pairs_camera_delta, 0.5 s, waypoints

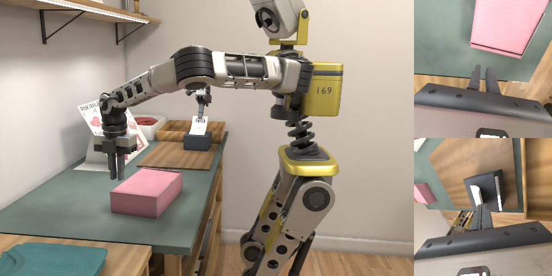R -33 -107 1792, -11 96 -25, 18 27 95, 0. L -257 107 1029, -1 97 24, 97 7 -25, 13. Base. Camera 499, 1 -97 -25

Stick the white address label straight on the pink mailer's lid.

R: position x=-3 y=-41 z=-27 rotation rx=-0.2 ry=+0.0 rz=+0.0 | L: position x=+0 y=+0 z=+0 rotation rx=+0.0 ry=+0.0 rz=+0.1 | base forward=+0 left=+0 turn_left=+0.0
